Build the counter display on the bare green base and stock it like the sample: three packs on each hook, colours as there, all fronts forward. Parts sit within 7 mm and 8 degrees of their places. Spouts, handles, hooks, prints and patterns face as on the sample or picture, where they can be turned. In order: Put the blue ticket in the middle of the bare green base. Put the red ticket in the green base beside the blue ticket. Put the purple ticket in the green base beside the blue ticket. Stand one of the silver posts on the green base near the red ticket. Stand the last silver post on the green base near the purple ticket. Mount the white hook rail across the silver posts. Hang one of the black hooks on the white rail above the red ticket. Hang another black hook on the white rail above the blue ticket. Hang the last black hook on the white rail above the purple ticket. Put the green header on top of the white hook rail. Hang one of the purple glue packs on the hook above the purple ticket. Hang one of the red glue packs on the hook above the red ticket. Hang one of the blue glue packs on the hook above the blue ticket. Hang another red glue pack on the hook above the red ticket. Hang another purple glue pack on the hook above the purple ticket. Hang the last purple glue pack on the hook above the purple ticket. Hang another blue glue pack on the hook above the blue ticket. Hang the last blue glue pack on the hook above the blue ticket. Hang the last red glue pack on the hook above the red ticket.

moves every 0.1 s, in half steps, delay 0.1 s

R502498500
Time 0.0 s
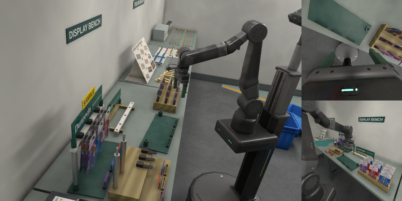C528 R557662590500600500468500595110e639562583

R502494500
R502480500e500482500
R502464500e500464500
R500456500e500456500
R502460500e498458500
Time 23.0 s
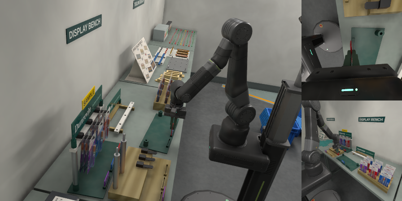C528 R548689537500600500401500516003e599554532

R522500606502506502500
R522504604
R524508603502504500500
R524516603502506500500
R521524602502506500500
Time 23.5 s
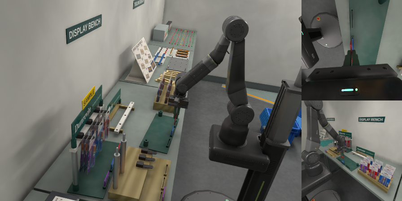C528 R555690565500600499402500520003e600553544

R520536596502504500500
R518550584502504500500
R512556557502504500500
R504552530502504500500
R500532510
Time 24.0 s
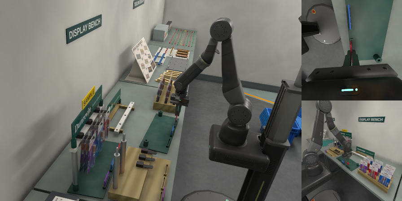C528 R560701587500600500403500525003e588559558

R500512502
hold
hold
hold
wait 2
R499500496
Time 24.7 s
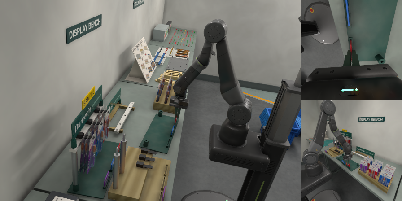C528 R560705589500600500403500526003e584562561

hold
hold
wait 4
R502502498
R504508497498500500500
R504512499
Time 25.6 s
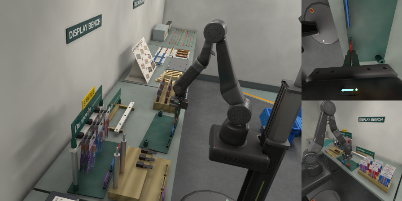C528 R560706588500600500403500526003e584562561

R502512500
R500514500
R500514500
R502508500
hold
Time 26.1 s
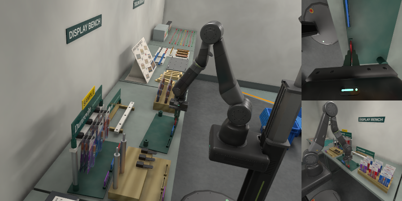C528 R560709589500600499403500526003e580564563

hold
hold
R500508498
R500514498
R502510500
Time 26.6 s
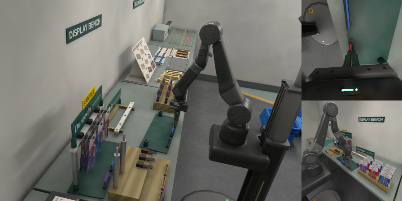C528 R560710588500600499403500526003e579565563

R502502500
hold
hold
hold
R502502500498500500519
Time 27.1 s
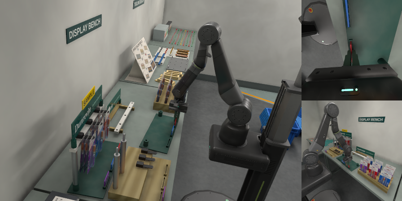C528 R560711588500600500403500526003e578566563

hold
R502502500500500500500
hold
hold
hold
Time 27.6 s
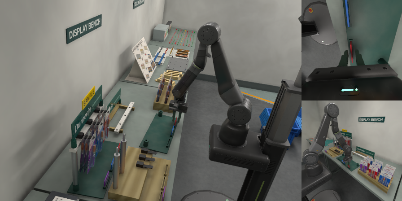C528 R560712588500600500403500525022e578566563

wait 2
R502478498
R501458496
R499446488
R496444472
R492450440500498500500
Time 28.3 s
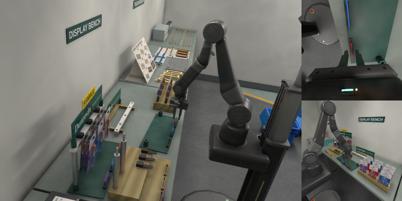C528 R560705587500600499403500525022e585561560

R488460413
R484470397
R484478393
R485486391498498500500
R483488391
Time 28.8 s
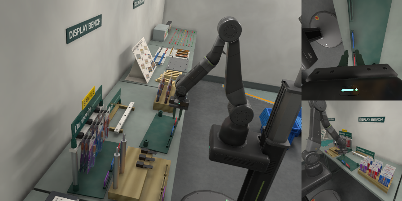C528 R556695565500600500403500525022e595555544

R483490391
R483492391500498500500
R481494392
R481494392498498500500
R483496391
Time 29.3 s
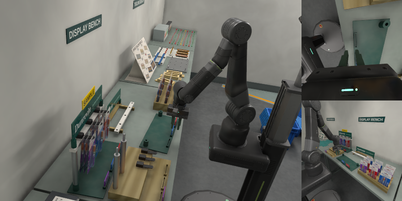C528 R551692536500600501403500523022e599554531

R483496391
R481498390498498500500
R481498392
R483500391
R483500391
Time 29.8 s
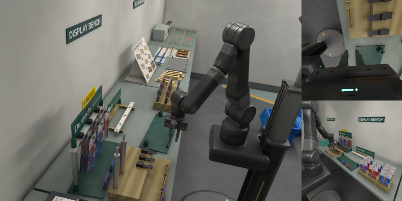C528 R546691507500600500402500521022e598556519

R481502392498498500500
R482502393
R482502393
R484504393500498500500
R484508393
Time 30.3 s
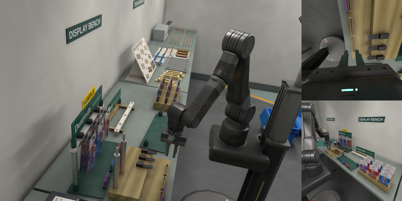C528 R542691477500600500402500520022e595562504

R484512395498498500500
R483518397
R484524403
R489530427498498500500
R494532454
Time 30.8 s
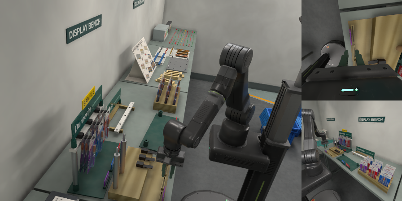C528 R537696448500600500402500519022e590572488

R497522478
hold
R500500502
hold
hold
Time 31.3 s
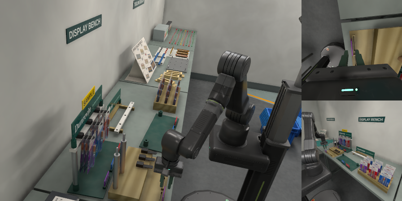C528 R536701442500600500402500518022e588577483

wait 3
R503498504
hold
R501498504
hold
hold
R500518502
